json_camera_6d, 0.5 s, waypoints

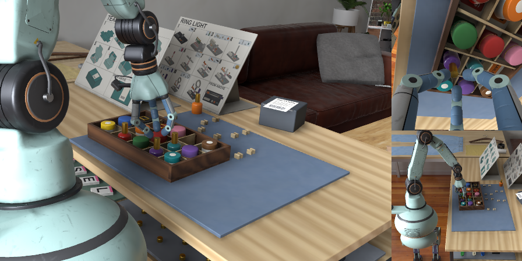R -95 -2 1147, 14 90 41, 80 -35 48, 23, tips 0 -20 146, 17 10 146, -17 10 146. Base. Camera 518, 6 -93 -36
{"arm": {"position": [-0.095, -0.002, 1.147], "rotation": [-0.578, -0.263, 0.772, 0.803, -0.348, 0.483], "gripper": 0.023, "thumb": [0.000, -0.020, 0.146], "index": [0.017, 0.010, 0.146], "middle": [-0.017, 0.010, 0.146]}, "base": [0.000, 0.000, 0.000]}

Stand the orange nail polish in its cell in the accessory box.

{"arm": {"position": [-0.047, -0.088, 1.313], "rotation": [-0.757, -0.268, 0.596, 0.643, -0.471, 0.605], "gripper": 0.028, "thumb": [0.000, -0.022, 0.146], "index": [0.019, 0.011, 0.147], "middle": [-0.019, 0.011, 0.146]}, "base": [0.000, 0.000, 0.000]}
